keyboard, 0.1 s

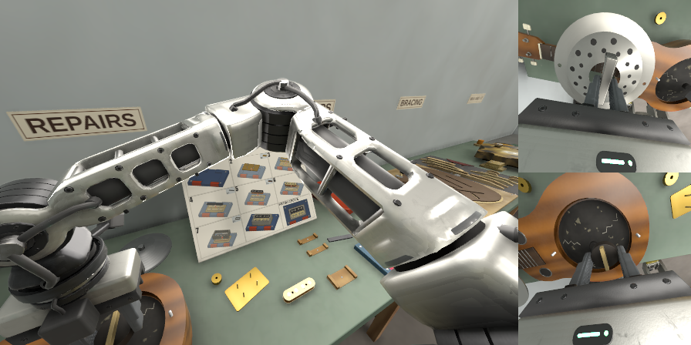R -211 317 122, 0 100 0, 91 0 42, 45. L -447 270 22, 0 100 0, 90 0 43, 17. Base. Camera 441, 0 45 89, 100 0 0

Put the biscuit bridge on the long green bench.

R> d22 x10 L> x17
